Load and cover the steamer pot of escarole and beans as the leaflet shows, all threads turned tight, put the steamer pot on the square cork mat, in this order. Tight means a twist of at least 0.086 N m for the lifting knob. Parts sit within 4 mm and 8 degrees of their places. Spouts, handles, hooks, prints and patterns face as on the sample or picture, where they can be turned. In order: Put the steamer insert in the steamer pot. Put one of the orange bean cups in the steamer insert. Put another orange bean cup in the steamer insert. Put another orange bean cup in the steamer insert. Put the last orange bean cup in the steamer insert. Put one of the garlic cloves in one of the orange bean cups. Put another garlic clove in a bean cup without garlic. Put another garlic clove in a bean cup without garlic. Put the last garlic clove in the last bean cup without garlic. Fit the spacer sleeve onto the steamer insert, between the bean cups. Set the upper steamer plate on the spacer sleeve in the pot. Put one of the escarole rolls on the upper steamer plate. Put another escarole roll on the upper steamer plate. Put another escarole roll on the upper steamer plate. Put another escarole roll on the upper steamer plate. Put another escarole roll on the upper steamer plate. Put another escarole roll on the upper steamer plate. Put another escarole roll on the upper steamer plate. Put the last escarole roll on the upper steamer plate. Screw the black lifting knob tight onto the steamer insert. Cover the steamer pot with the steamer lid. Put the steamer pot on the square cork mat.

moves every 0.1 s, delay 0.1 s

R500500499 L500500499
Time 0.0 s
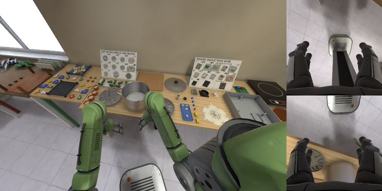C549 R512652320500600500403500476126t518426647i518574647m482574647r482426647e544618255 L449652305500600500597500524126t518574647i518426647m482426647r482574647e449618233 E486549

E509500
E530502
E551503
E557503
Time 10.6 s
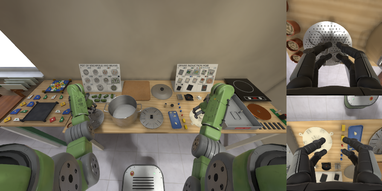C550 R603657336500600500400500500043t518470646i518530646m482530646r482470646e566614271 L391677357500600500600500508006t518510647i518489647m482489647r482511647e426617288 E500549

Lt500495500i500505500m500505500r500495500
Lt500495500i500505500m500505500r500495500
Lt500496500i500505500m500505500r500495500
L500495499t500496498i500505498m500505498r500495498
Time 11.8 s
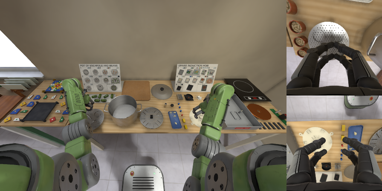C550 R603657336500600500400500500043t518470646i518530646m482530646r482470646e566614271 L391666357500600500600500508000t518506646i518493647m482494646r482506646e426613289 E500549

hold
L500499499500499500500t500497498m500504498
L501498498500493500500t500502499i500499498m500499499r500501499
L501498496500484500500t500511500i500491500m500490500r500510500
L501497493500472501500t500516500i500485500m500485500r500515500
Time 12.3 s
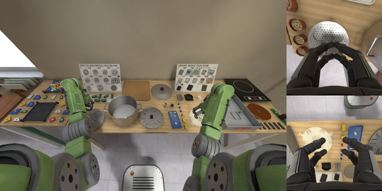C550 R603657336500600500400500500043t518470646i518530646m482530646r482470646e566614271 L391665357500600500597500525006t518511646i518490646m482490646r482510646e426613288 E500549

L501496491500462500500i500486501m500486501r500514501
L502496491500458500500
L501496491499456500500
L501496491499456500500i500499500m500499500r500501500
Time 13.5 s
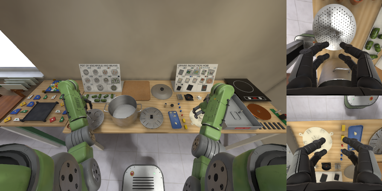C550 R603657336500600500400500500043t518470646i518530646m482530646r482470646e566614271 L392662349500600500490500600026t518521646i518479647m482479646r482521646e428620284 E500549

L501499499500500500500
L501499499
hold
L500500499
L498504499
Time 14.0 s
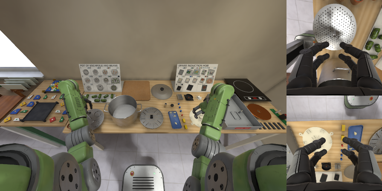C550 R603657336500600500400500500043t518470646i518530646m482530646r482470646e566614271 L392662349500600500490500600026t518521646i518479647m482479646r482521646e428620284 E500549

L495508499
L494512499501500500500
L494515499
L496516498
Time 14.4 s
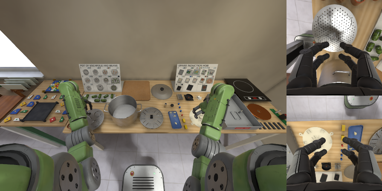C550 R603657336500600500400500500043t518470646i518530646m482530646r482470646e566614271 L390667349500600500490500600026t518521646i518479647m482479646r482521646e427623283 E500549

L499515498
L500515499
L500514499
L500512499
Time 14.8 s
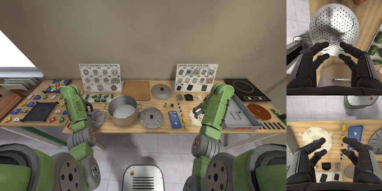C550 R603657336500600500400500500043t518470646i518530646m482530646r482470646e566614271 L390674349500600500490500600026t518521646i518479647m482479646r482521646e427626283 E500549

L500510499
L500505499
hold
hold
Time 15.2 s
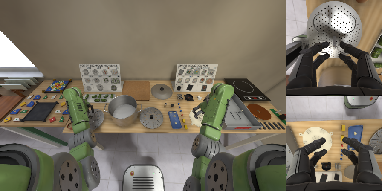C550 R603657336500600500400500500043t518470646i518530646m482530646r482470646e566614271 L390677349500600500490500600026t518521646i518479647m482479646r482521646e428627282 E500549

Lt500498500i500503500m500502500r500498500
Lt500496500i500505500m500505500r500495500
Li500505500
Lt500496500i500505500m500505500r500495500
Lt500496501i500505500m500505500r500495500
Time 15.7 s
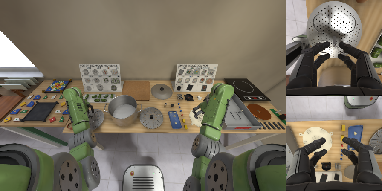C550 R603657336500600500400500500043t518470646i518530646m482530646r482470646e566614271 L390677349500600500490500600017t518517646i518484647m482484646r482516646e427627282 E500549

Li500505500m500505500r500495500
Lt500496500i500505500m500505500r500495500
Lt500494500i500506500m500505500r500495500
Lt500494500i500501500m500505500r500495500
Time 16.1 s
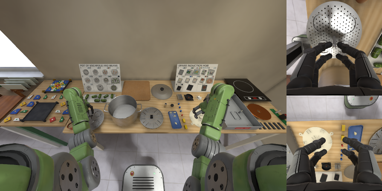C550 R603657336500600500400500500043t518470646i518530646m482530646r482470646e566614271 L390677349500600500490500600008t518512647i518488647m482489647r482511647e428627282 E500549

Lt500495500m500505500r500495500
Lt500500499m500505500r500495500
Lt500493496i500512495m500508496r500492496
Lt500481490i500529485m500524486r500476486
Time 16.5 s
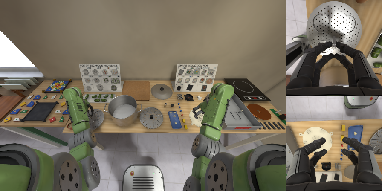C550 R603657336500600500400500500043t518470646i518530646m482530646r482470646e566614271 L390677349500600500490500600006t518510647i518488647m482493647r482507647e428627282 E500549

Lt500471483i500542472m500536473r500464473
L500498499t500469480i500543468m500538469r500462469
L500494499m500538470r500462470
L500489499m500537471r500463471
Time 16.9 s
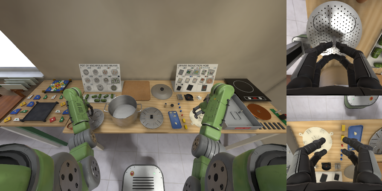C550 R603657336500600500400500500043t518470646i518530646m482530646r482470646e566614271 L390676349500600500490500600002t518508646i518490646m482495645r482505645e428627282 E500549

L501480499t500470481
L501473498
L501475499
L500483499
